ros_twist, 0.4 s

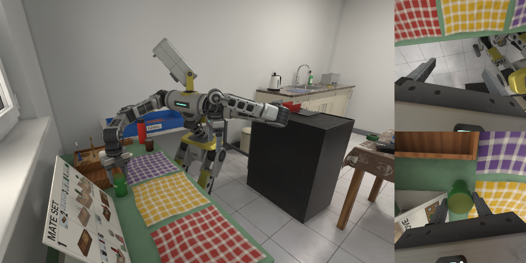R 545 2 89, 0 0 -100, -100 8 0, 56. L 250 320 242, 0 0 -100, -64 -77 -1, 110. Base. Camera 902 746 592, -73 -58 -35, -62 78 -1

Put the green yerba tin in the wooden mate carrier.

right_twist: {linear: {x: 0.000, y: -0.001, z: 0.032}, angular: {x: 0.00, y: 0.00, z: 0.00}}
right_gripper: {position: 0.052}
left_twist: {linear: {x: 0.000, y: 0.000, z: 0.000}, angular: {x: 0.00, y: 0.00, z: 0.00}}
left_gripper: {position: 0.110}
cmd_vel: {linear: {x: 0.000, y: 0.000}, angular: {z: 0.000}}
